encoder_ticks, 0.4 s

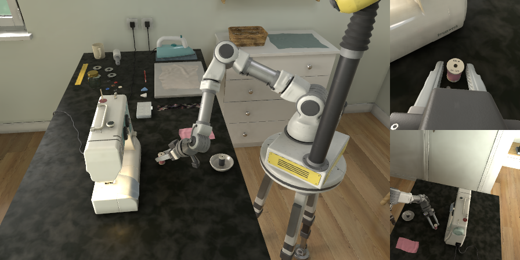R joints -13 66 47 114 -130 72 137, 467 348 789, 76 7 -64, 9 -100 1, 38. Torso joints 250. Camera -231 1005 1629, 50 -63 -59, -78 -63 1
1899,2801,2587,3343,571,2868,3601,38,250

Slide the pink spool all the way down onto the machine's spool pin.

1899,2812,2579,3335,559,2863,3605,38,250
